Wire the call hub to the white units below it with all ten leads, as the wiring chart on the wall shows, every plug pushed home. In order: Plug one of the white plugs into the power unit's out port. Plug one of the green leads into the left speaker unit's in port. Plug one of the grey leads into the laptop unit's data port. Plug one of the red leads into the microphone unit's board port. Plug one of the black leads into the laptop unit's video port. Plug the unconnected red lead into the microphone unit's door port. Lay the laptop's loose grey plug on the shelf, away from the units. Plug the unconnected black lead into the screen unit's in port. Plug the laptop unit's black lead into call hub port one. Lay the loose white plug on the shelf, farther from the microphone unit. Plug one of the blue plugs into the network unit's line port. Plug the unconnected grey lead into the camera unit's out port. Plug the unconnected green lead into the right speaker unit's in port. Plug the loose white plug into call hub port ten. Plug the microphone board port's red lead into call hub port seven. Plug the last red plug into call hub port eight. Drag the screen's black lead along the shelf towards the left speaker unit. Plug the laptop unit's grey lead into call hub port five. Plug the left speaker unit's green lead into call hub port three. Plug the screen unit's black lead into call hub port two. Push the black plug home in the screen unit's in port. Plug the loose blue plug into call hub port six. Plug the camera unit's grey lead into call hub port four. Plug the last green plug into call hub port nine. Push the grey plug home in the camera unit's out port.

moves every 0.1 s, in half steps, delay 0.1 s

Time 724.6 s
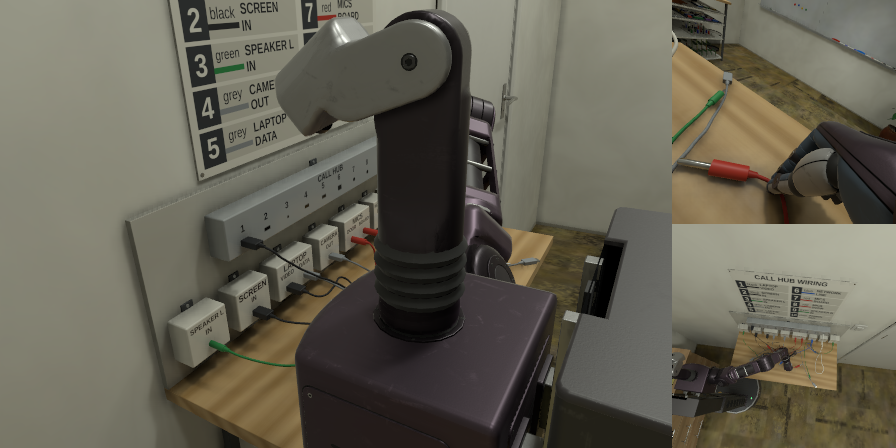C524 R556639479512595529592500461000t514534606i514541605m505538553r492537547l482535543e544545437

hold
hold
hold
hold
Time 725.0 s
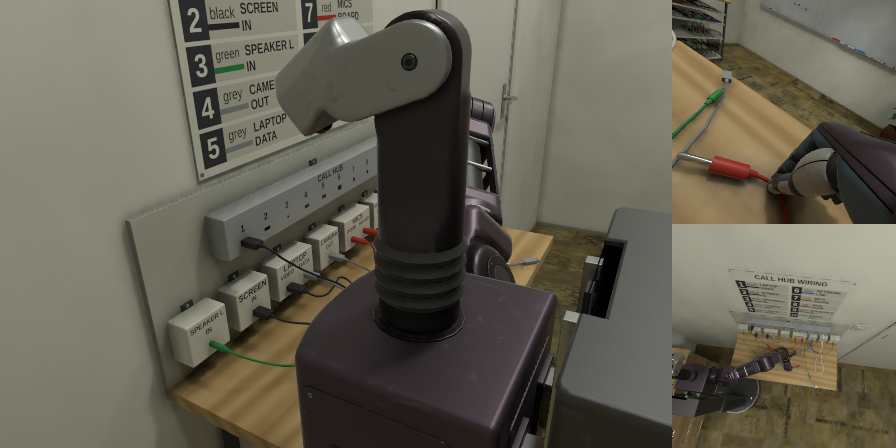C524 R556639479512595529592500461000t514534606i514541605m505538553r492537547l482535543e544545437

Rt500514496i502490496r500499500
Rt499504498i500499499m500499503r500499501l500500501
Rt498491499i498514501m500499507r500499504l501499505
Rt498484498i497522501m500501507r500498508l501498506
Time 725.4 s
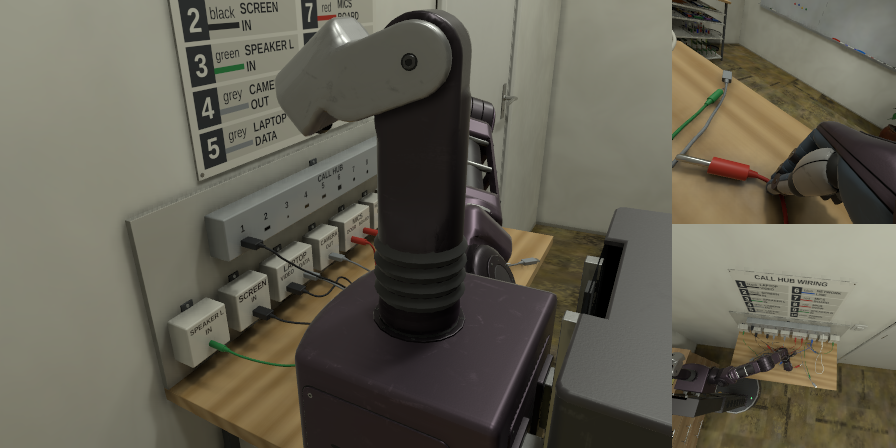C524 R556639479512595529592500461000t514532606i515541605m505537555r492536548l482535544e544545437

Rt499484498i499520499m500500505
Rt500490499i500510499m500499503l500499503
Rt500497500m500499502
Rr500500501
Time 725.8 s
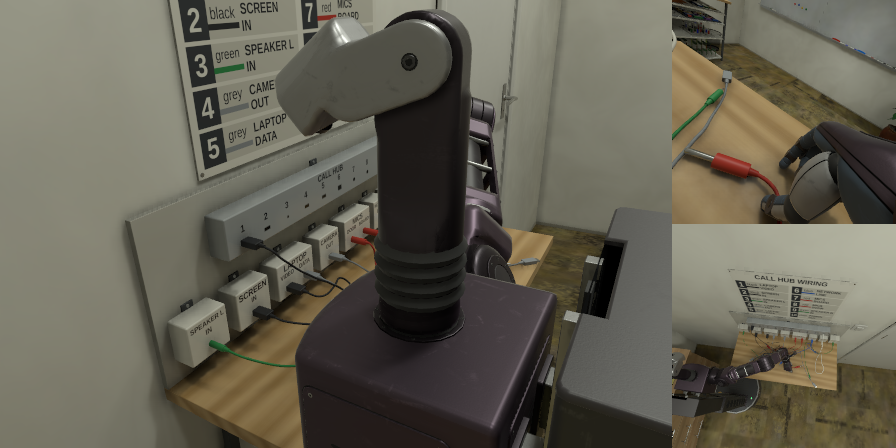C524 R556639479512595529592500461020t513517604i513562605m505537562r492534555l482532550e544545437

Ri500499500
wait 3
R500494500
R499482503502498499500
R501470506
